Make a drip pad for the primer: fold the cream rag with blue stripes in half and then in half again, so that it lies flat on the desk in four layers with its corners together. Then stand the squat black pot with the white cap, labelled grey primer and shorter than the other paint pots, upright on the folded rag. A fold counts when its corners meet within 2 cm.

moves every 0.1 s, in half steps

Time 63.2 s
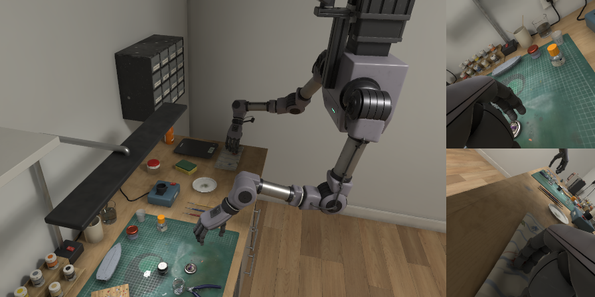C531 R529737647496600498479497402040t514519624i523574626m505574625r487575622l466575610e601663639 L499716461500600500599500514055t515489624i524418625m505418626r486418622l464417609e602682473

Rt503500500
hold
hold
hold
R503484493497506499500t500503500i500496500m500497500r500497500l500498500
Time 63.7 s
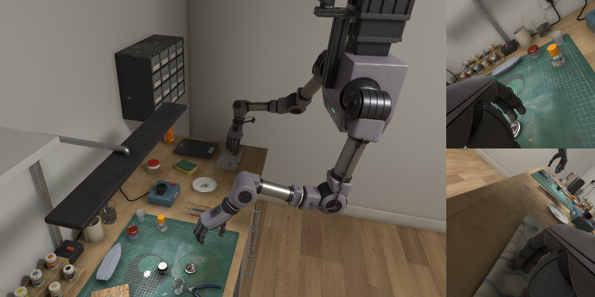C531 R529737646496600498478497402040t515519624i523574626m505574625r487575622l466575610e602663640 L499716461500600500599500514055t515489624i524418625m505418626r486418622l464417609e602682473

R499464488499512498500t500505500i499494500m500495500r500495500l501496500
R492452478501518497500m500495500
R484452463501526497500t499504500i500495500m500495500r500495500l501496500
R480470453501532494500t500504500m500496500r500496500l501496500
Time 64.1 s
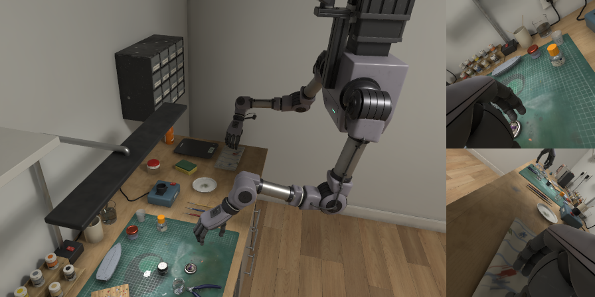C531 R528728642497600499466498406030t515524624i522568626m505569625r487570622l467571610e609662643 L499716461500600500599500514055t515489624i524418625m505418626r486418622l464417609e602682473

R479492452502534492500t500504500
R475502449502532492500t500506499i500496499m500498499r500498500
R474500452503532493500t501515496i499491498m500495499
R473500451503534493500t500501500i500499500m500499500
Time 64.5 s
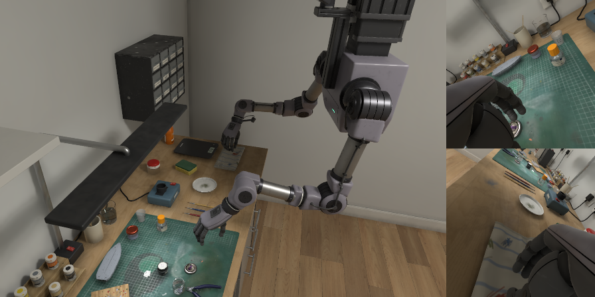C531 R524727633503600500447501415021t515529624i522564625m505566625r487566622l468568610e610667636 L499716461500600500599500514055t515489624i524418625m505418626r486418622l464417609e602682474

R476500451503534493500t500496501i500503501m500501501
R474500452503532493500
R474500452503532493500
R474502452502532492500i500501500
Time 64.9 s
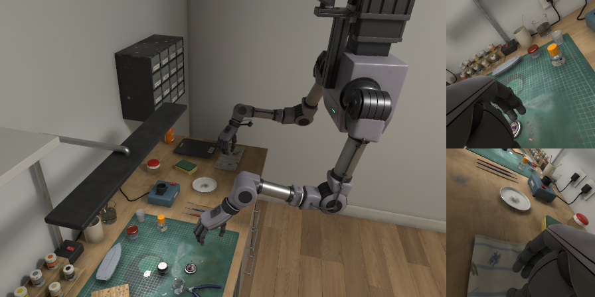C531 R518727622509600500426507433023t515528624i522565626m505566626r488566622l468568610e609674625 L499716461500600500599500514055t515489624i524418625m505418626r486418622l464417609e602682474

R476502451502534492500
R476500451504532492500
R477502455504530492500
R480518468502520496500
